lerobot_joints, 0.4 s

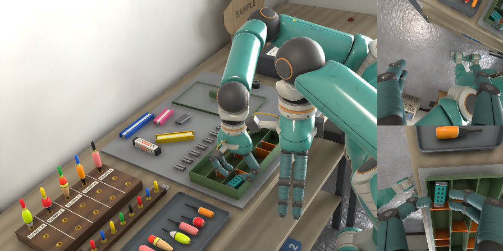R joints 143 32 -90 95 110 -79 110, 431 91 833, 1 1 -100, 94 -33 1, 31, tips 0 -25 130, 12 23 131, -12 23 131. L joints 84 138 -9 119 -34 108 -53, 267 337 1058, 0 0 -100, 0 -100 0, 126, tips 0 75 145, 12 -74 147, -12 -74 147. Torso joints 292. Base. Camera 220 986 1626, 28 -78 -56, -96 -28 -9
{"right_j1.pos": 143.0, "right_j2.pos": 31.5, "right_j3.pos": -89.7, "right_j4.pos": 95.3, "right_j5.pos": 109.9, "right_j6.pos": -78.6, "right_j7.pos": 110.4, "right_grip.pos": 25, "right_thumb_x.pos": 0.0, "right_thumb_y.pos": -24.9, "right_thumb_z.pos": 129.9, "right_index_x.pos": 11.5, "right_index_y.pos": 23.1, "right_index_z.pos": 131.0, "right_middle_x.pos": -11.5, "right_middle_y.pos": 23.2, "right_middle_z.pos": 130.7, "left_j1.pos": 83.9, "left_j2.pos": 137.9, "left_j3.pos": -9.0, "left_j4.pos": 119.2, "left_j5.pos": -33.7, "left_j6.pos": 108.5, "left_j7.pos": -52.6, "left_grip.pos": 100, "left_thumb_x.pos": 0.0, "left_thumb_y.pos": 75.1, "left_thumb_z.pos": 145.4, "left_index_x.pos": 11.5, "left_index_y.pos": -74.0, "left_index_z.pos": 146.6, "left_middle_x.pos": -11.5, "left_middle_y.pos": -74.0, "left_middle_z.pos": 146.6, "t1.pos": 292.5, "forward.pos": 0.0, "left.pos": 0.0, "turn_left.pos": 0.0}

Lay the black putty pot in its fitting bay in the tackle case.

{"right_j1.pos": 143.5, "right_j2.pos": 40.3, "right_j3.pos": -90.2, "right_j4.pos": 102.7, "right_j5.pos": 110.6, "right_j6.pos": -78.7, "right_j7.pos": 108.9, "right_grip.pos": 27, "right_thumb_x.pos": 0.0, "right_thumb_y.pos": -25.4, "right_thumb_z.pos": 130.0, "right_index_x.pos": 11.5, "right_index_y.pos": 25.1, "right_index_z.pos": 131.0, "right_middle_x.pos": -11.5, "right_middle_y.pos": 25.2, "right_middle_z.pos": 130.7, "left_j1.pos": 83.6, "left_j2.pos": 137.9, "left_j3.pos": -8.7, "left_j4.pos": 119.1, "left_j5.pos": -33.6, "left_j6.pos": 108.4, "left_j7.pos": -52.6, "left_grip.pos": 100, "left_thumb_x.pos": 0.0, "left_thumb_y.pos": 75.1, "left_thumb_z.pos": 145.5, "left_index_x.pos": 11.5, "left_index_y.pos": -74.0, "left_index_z.pos": 146.6, "left_middle_x.pos": -11.5, "left_middle_y.pos": -74.0, "left_middle_z.pos": 146.6, "t1.pos": 292.1, "forward.pos": -0.1, "left.pos": 0.0, "turn_left.pos": 0.0}
